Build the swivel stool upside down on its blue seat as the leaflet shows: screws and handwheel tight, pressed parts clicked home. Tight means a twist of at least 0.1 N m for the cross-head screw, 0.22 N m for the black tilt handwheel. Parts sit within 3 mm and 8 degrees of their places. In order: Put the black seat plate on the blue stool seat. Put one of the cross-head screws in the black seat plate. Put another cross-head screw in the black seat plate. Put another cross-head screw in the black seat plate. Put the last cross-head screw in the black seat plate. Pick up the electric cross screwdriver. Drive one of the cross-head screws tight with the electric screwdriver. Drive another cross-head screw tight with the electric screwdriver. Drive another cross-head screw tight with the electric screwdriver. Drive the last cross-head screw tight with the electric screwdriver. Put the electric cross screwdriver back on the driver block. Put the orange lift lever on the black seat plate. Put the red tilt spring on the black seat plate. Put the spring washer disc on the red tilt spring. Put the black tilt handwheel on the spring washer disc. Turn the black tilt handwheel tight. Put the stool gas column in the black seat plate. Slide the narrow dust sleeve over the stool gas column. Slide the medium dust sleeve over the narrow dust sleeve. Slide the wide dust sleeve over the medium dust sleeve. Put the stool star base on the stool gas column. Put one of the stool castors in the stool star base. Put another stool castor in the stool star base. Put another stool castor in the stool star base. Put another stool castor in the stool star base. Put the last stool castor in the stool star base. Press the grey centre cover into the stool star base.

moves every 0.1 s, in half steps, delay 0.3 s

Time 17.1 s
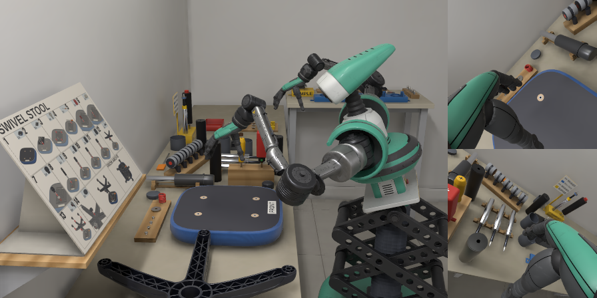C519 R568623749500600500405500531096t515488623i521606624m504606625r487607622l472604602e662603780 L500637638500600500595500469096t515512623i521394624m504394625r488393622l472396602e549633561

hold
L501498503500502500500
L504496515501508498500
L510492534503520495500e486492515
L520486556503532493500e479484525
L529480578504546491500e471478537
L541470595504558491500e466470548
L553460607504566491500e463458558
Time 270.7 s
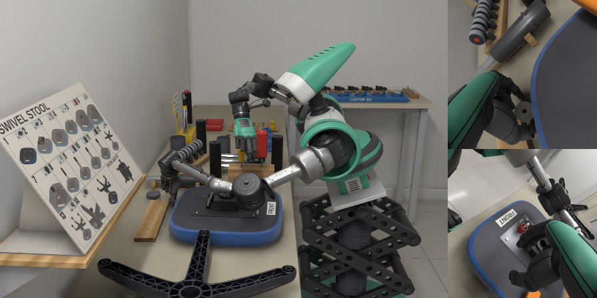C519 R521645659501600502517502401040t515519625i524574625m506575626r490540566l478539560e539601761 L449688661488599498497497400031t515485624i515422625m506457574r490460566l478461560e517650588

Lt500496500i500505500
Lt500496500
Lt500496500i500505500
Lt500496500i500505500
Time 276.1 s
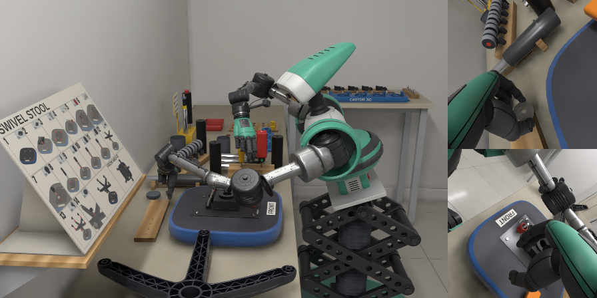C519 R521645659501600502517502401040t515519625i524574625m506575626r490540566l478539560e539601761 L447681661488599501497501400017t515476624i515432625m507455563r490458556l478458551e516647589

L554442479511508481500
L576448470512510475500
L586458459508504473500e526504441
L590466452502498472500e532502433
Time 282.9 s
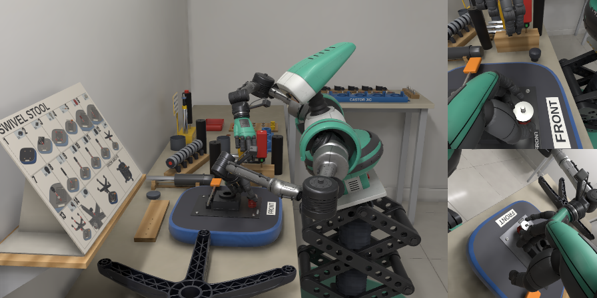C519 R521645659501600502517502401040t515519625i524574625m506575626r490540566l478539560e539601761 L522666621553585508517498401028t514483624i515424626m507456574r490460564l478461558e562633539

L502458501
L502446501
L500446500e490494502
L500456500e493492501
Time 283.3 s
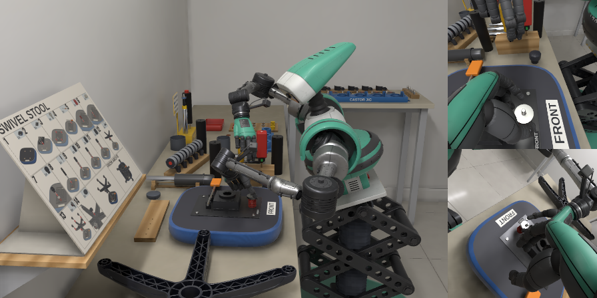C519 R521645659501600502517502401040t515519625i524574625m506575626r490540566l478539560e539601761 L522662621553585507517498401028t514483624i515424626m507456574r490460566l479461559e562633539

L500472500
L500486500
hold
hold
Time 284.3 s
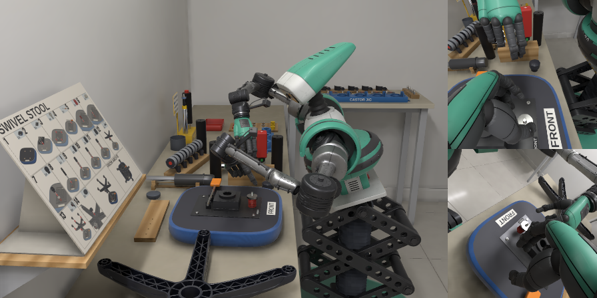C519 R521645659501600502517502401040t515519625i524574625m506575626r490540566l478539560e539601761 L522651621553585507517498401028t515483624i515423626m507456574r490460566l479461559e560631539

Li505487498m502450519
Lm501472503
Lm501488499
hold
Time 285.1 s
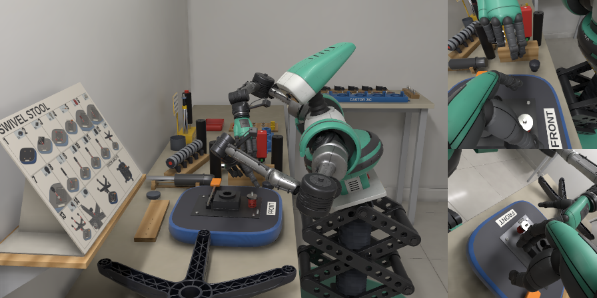C519 R521645659501600502517502401040t515519625i524574625m506575626r490540566l478539560e539601761 L522651621553585507517498401096t516512623i523396625m506394625r490460566l479461559e560631539

R501434503 L498502517501496503500i500510500m500512500
R500420509e512470497 L498506537497492505500t500495500i500506499m500511500
R498422537 L494512564496486509500t500498500i500500499m500505500
R495438566 L492516585494482513500t500497500m500501500
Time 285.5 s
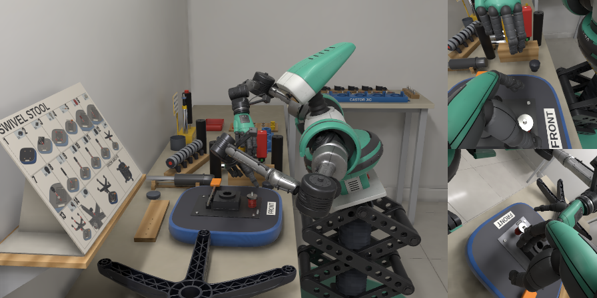C519 R521639659501600502517502401040t515519625i524574625m506575626r490540566l478539560e539600761 L522652621552585507517498401083t515501624i524405627m506401625r490460566l479461559e560631539

R492468591 L490518599491480514500t500492500i500502500m500501500r500500499l500500499
R491490602e547524558 L489518606490478515500t500498500i500501500r500501500l501500500
R491500607e554528559 L491520607492476516500t500502500i500502500
R492500605e553528552 L493520603492476516500m500501500r500500501l500500501
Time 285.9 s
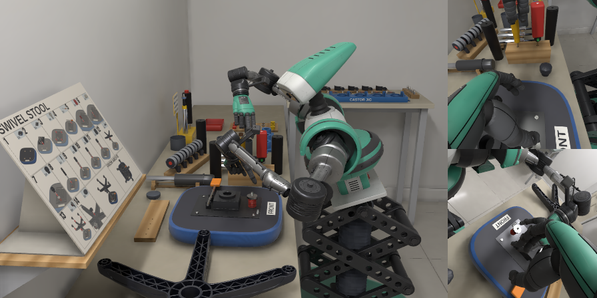C519 R521624669500600502517502401040t515519625i524574625m506575626r490540566l478539560e543596764 L521655636545589509528496404074t515496624i524407625m506408625r490460566l479461559e553636543

R492500605e551532547 L493518594493478514500i500501500
R492500605e552528540 L493514583494482513500
R492502605e548528534 L495512562496486509500
R492500605e546524529 L496508540498490508500
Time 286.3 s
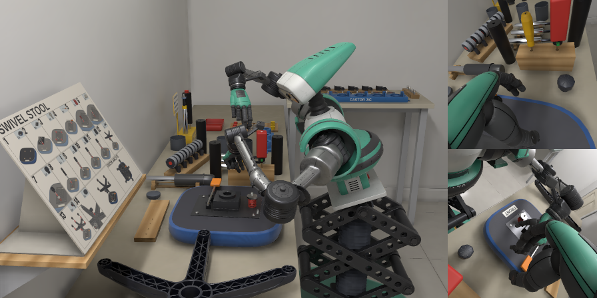C519 R518624691501600502517502401040t515519625i524574625m506575626r490540566l478539560e554603777 L518659658534594509544493410072t515496624i524409625m506409625r490460566l479461560e538643554

R492500605e544520523 L498502519
R492500605e540516519
R492502605
R491498602
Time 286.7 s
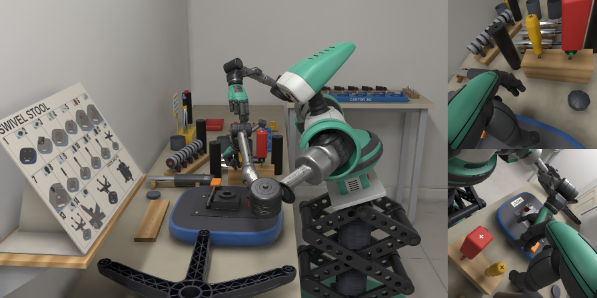C519 R516624714501600501517501401040t515519625i524574625m506575626r490540566l478539560e565609784 L516662669527596510552494415072t515497624i524409625m506409625r490460567l478461560e528645564

R493502594
R492502581
R494500559
R497500539
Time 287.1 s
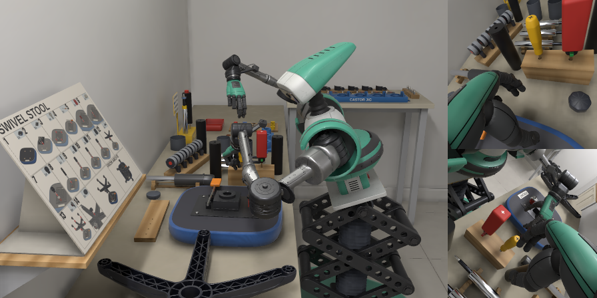C519 R515624736501600501517501401040t515519625i524574625m506575626r490540566l478539560e573612788 L516662670526596510553494415072t515497624i524409625m506409625r490460567l478461560e528645565

R498500519
hold
hold
hold
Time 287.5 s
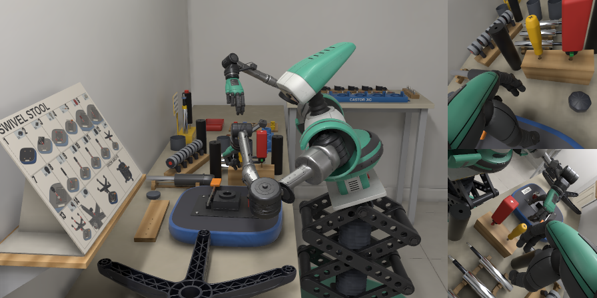C519 R514624747501600502517502401040t515519625i524574625m506575626r490540566l478539560e575614789 L516662670526596510553494415072t515497624i524409625m506409625r490460567l478461560e528645565

hold
hold
B495505500
B486513500
L504498495500500500500 B476522500
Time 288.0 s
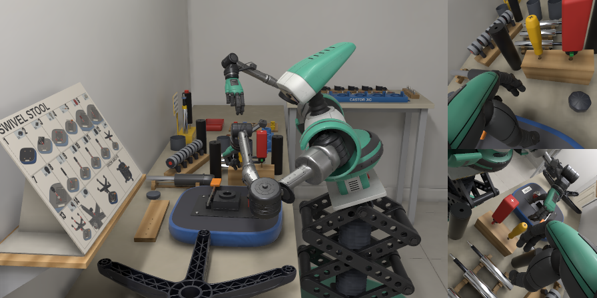C519 R513624747501600502517502401040t515519625i524574625m506575626r490540566l478539560e575614789 L516662670526596510553494415072t515497624i524409625m506409625r490460567l478461560e528645565

B468528500
B462534500
B459537500
B459537500
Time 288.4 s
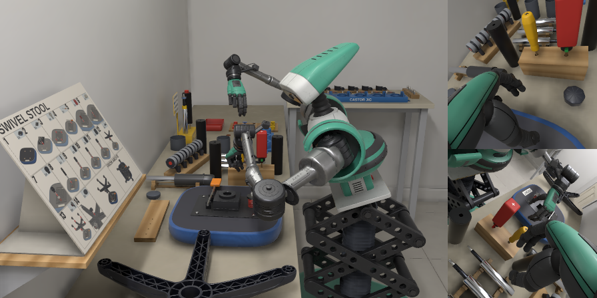C519 R517625743501600502517501401040t515519625i524574625m506575626r490540566l478539560e580614784 L520662665527596509553494415072t515497624i524409625m506409625r490460567l478461560e533645559

B461534500
B466530500
B473524500
B483516500
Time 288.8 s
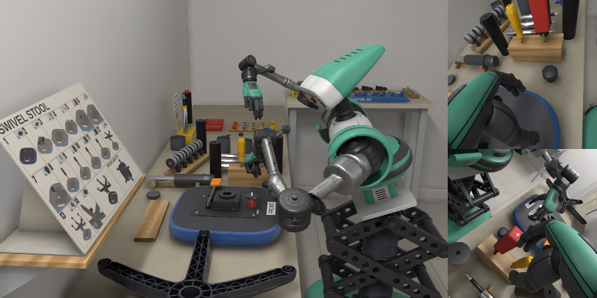C519 R534624725501600502517502401040t515519625i524574625m506575626r490540566l478539560e595614767 L537662647526596510553494415072t515497624i524409625m506409625r490460567l478461560e548645543

B493507500
hold
hold
hold
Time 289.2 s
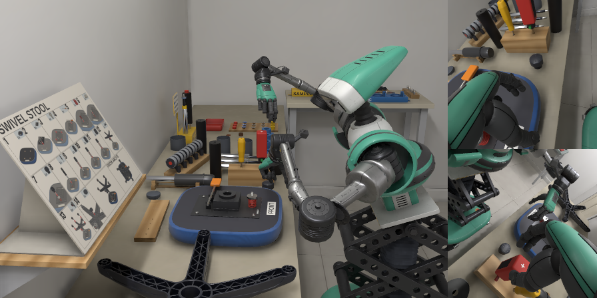C519 R545624713500600502517502401040t515519625i524574625m506575626r490540566l478539560e606614755 L548661635526596510553495415072t515497624i524409625m506410625r490460567l478461560e559645531

hold
hold
hold
hold
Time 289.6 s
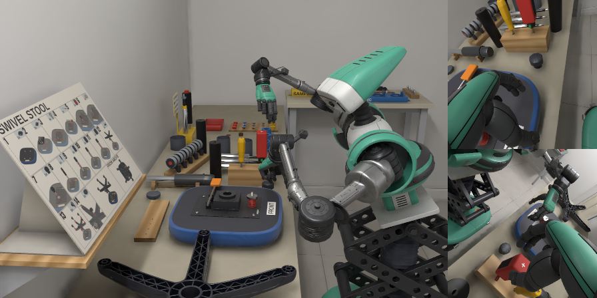C519 R544625714501600502517502401040t515519625i524574625m506575626r490540566l478539560e606614755 L547662636527596510553494415072t515497624i524409625m506410625r490460567l478461560e559645531

hold
hold
L498502517499496502500
L497508539497492505500
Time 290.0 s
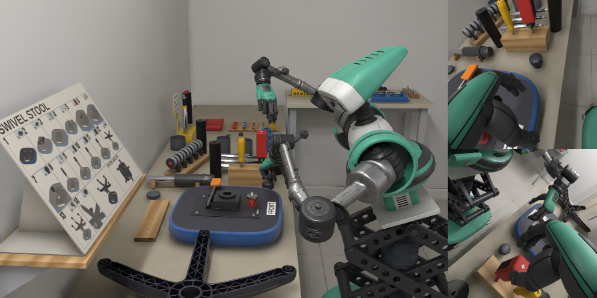C519 R545624713501600502517502401040t515519625i524574625m506575626r490540566l478539560e606614755 L547662635526596510553494415072t515497624i524409625m506410625r490460567l478461560e559645531

L493514565493486510500
L492518587492480512500
L492520600491478514500
L492522605490478515500
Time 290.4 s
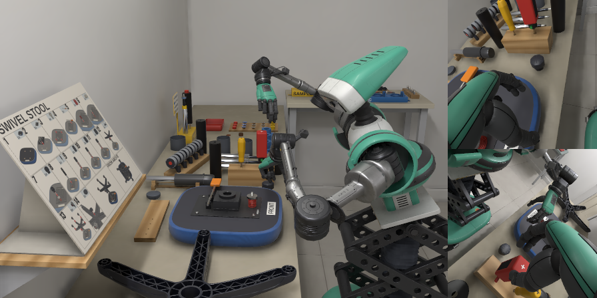C519 R545624713501600502517502401040t515519625i524574625m506575626r490540566l478539560e606614755 L547663641524597509556494418072t515497624i524409625m506410625r490460567l478461560e557645534

L492522605490476517500
L490522604492476516500e478482620
L490520595493478514500
L492518582493482514500
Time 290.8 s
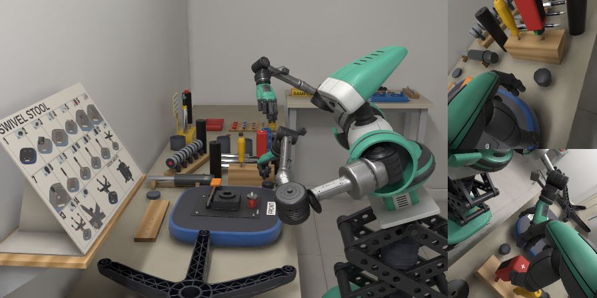C519 R545624713501600502517502401040t515519625i524574625m506575626r490540566l478539560e606614755 L544668662513599505569495428072t515497624i524409625m506410625r490460567l478461560e546645556

L496514560495486511500
L497508539497490507500
L498502519
L499500506
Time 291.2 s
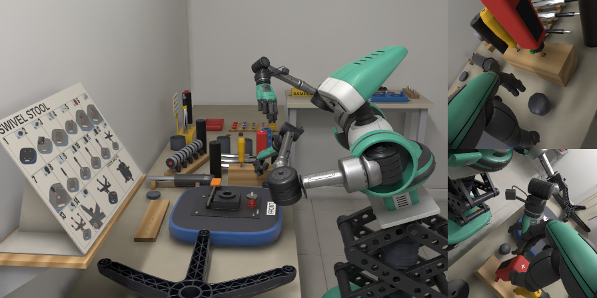C519 R545624713501600502517502401040t515519625i524574625m506575626r490540566l478539560e606614755 L542672681502600500579499439072t515497624i524409625m506410625r490460567l478461560e544642580

hold
hold
L498516499502500501500t500495500i500505500m500505500
L496530500
L496538500t500495500i500505500m500505500
